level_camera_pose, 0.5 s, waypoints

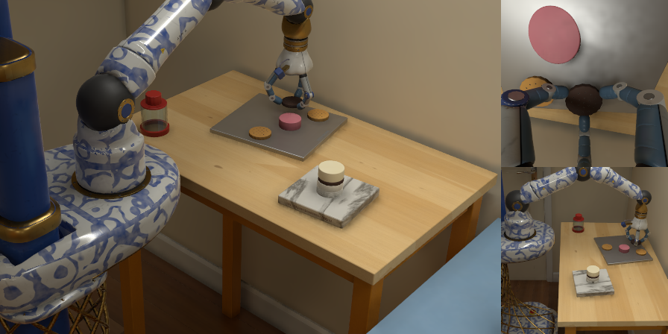R 126 950 1903, -1 100 0, -55 0 83, 50, tips 0 -34 137, 29 16 137, -28 16 137. Base. Camera 983, 1 52 86, 100 -2 0
R531738726499600500445500583050t500500500i500500500m500500500 B500500500

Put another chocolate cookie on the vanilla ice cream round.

R533718714499600500442500581035t500503499i496498498m504498498
